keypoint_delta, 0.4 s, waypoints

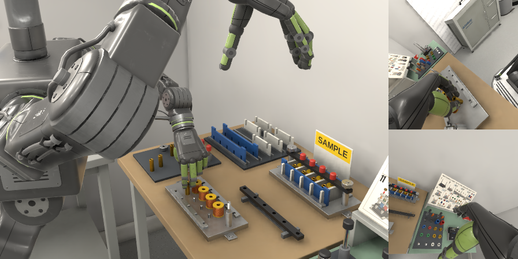R 100 208 679, 0 100 0, 99 0 11, 96, tips 15 -12 123, 21 106 124, 4 106 125, -13 107 122, -28 104 102. L -39 640 1024, 3 100 -2, -29 3 96, 5, tips 16 -36 124, 24 -56 125, 6 -56 125, -10 -41 60, -21 -40 55. Base. Camera 1542, -1 43 90, 100 3 0

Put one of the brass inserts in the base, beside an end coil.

R500500500500500500500500500t500500500 L500500500499501505501501496t500502500i500498500m500498500r500500500l500500500 B500500500
